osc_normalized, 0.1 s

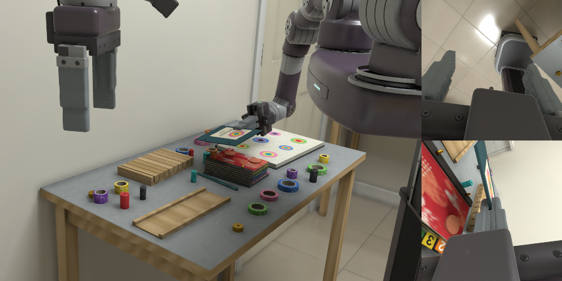R 280 -403 124, 61 78 -17, 23 3 97, 2. L 466 337 361, 0 0 -100, 0 -100 0, 94. Base. Camera 284 873 515, 6 -95 -32, -99 -8 6

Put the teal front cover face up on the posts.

[-0.046, 0.004, -0.062, -0.042, -0.047, 0.082, 1.00, 0.000, 0.000, 0.000, 0.000, 0.000, 0.000, -1.00, 0.000, 0.000, 0.000]
